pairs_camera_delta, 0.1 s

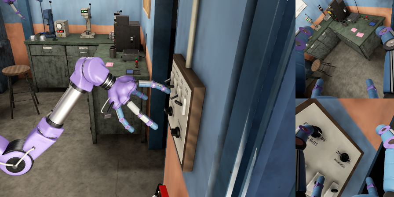R 3 44 891, 74 53 41, -16 -46 88, 195, tips 0 -110 179, 110 0 179, 0 109 179, -105 0 180. L -794 -626 1485, 24 7 97, 97 -3 -24, 195, tips 0 110 179, 110 0 179, 0 -110 179, -110 0 179. Camera 1677, 3 -89 -45

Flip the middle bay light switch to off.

R: position x=-2 y=-18 z=-9 rotation rx=+0.1 ry=+0.0 rz=+0.0 thumb thumb_x=+0 thumb_y=+0 thumb_z=+0 index index_x=+0 index_y=+0 index_z=+0 middle middle_x=+0 middle_y=+0 middle_z=+0 ring ring_x=-7 ring_y=+0 ring_z=-2 | L: position x=+0 y=+0 z=+0
